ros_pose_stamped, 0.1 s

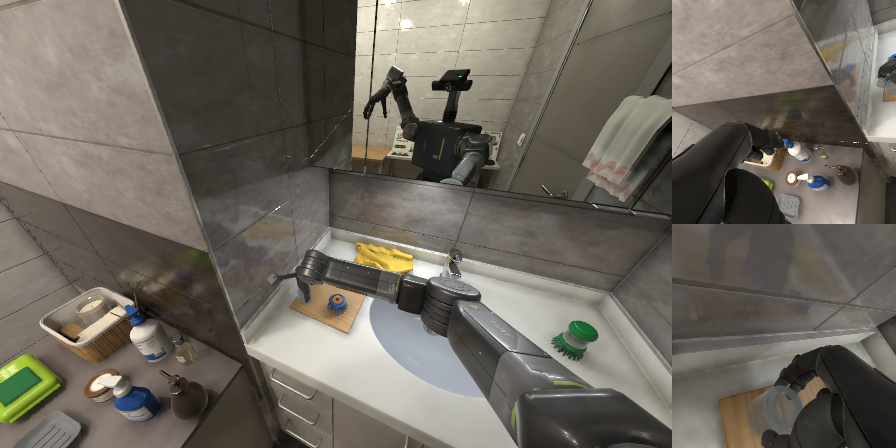R 597 -94 42, 0 0 -100, 100 1 0, 40, tips 15 19 124, 24 74 125, 6 74 125, -10 40 63, -21 39 57. L 276 246 479, 0 0 -100, -100 0 0, 96, tips 15 12 123, 21 -106 124, 4 -106 125, -13 -107 122, -28 -104 102. Base. Head -18 31. Camera 81 -27 616, 81 -27 -52, -32 -95 0
right_pose: {position: {x: 0.5973, y: -0.0939, z: 0.0421}, orientation: {x: -0.704, y: -0.710, z: -0.001, w: 0.000}}
right_gripper: {position: 0.0398}
right_thumb: {thumb_x: 0.0151, thumb_y: 0.0195, thumb_z: 0.1240}
right_index: {index_x: 0.0241, index_y: 0.0744, index_z: 0.1251}
right_middle: {middle_x: 0.0060, middle_y: 0.0741, middle_z: 0.1252}
right_ring: {ring_x: -0.0098, ring_y: 0.0400, ring_z: 0.0634}
right_little: {little_x: -0.0213, little_y: 0.0390, little_z: 0.0572}
left_pose: {position: {x: 0.2760, y: 0.2464, z: 0.4789}, orientation: {x: 0.708, y: -0.706, z: 0.001, w: 0.002}}
left_gripper: {position: 0.0960}
left_thumb: {thumb_x: 0.0150, thumb_y: 0.0120, thumb_z: 0.1231}
left_index: {index_x: 0.0211, index_y: -0.1057, index_z: 0.1242}
left_middle: {middle_x: 0.0040, middle_y: -0.1062, middle_z: 0.1253}
left_ring: {ring_x: -0.0126, ring_y: -0.1069, ring_z: 0.1215}
left_little: {little_x: -0.0282, little_y: -0.1044, little_z: 0.1022}
base: {forward: 0.0000, left: 0.0000, turn_left: 0.000}
head: {pan: -0.321, tilt: 0.538}

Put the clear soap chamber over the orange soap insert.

right_pose: {position: {x: 0.5974, y: -0.0941, z: 0.0543}, orientation: {x: -0.691, y: -0.723, z: 0.000, w: 0.000}}
right_gripper: {position: 0.0248}
right_thumb: {thumb_x: 0.0170, thumb_y: 0.0481, thumb_z: 0.1162}
right_index: {index_x: 0.0221, index_y: 0.0584, index_z: 0.1221}
right_middle: {middle_x: 0.0060, middle_y: 0.0581, middle_z: 0.1202}
right_ring: {ring_x: -0.0098, ring_y: 0.0400, ring_z: 0.0604}
right_little: {little_x: -0.0203, little_y: 0.0400, little_z: 0.0542}
left_pose: {position: {x: 0.2760, y: 0.2464, z: 0.4788}, orientation: {x: 0.708, y: -0.706, z: 0.001, w: 0.001}}
head: {pan: -0.318, tilt: 0.537}
